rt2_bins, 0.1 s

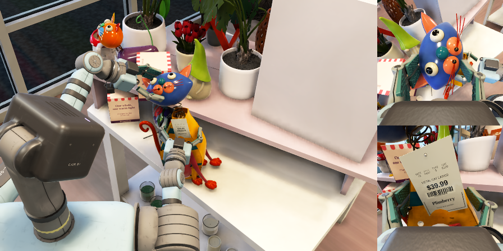R 575 -240 233, 99 -16 -1, -16 -98 -9, 106. L 591 -156 394, 30 -78 -55, -95 -18 -25, 84. Camera -345 -209 1101, 73 -4 -68, -3 -100 3

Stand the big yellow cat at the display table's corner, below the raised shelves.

0 128 128 128 128 128 128 55 128 128 128 128 127 128 161
